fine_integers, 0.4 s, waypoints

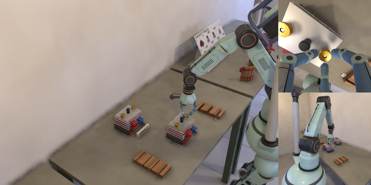R 387 259 131, 0 0 -100, 11 -99 0, 31, tips 0 -24 146, 21 12 147, -20 12 146. Base. Camera -301 1522 1269, 52 -63 -57, -78 -62 -2
38698,25887,13111,-31341,-1761,-46,3140,0,-2353,14638,2104,1193,14654,-2013,1190,14638,0,0,0

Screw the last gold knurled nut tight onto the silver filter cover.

38577,25868,13085,-27144,-15760,-30,3177,0,-2352,14638,2142,1241,14642,-2076,1265,14703,3,-11,-3
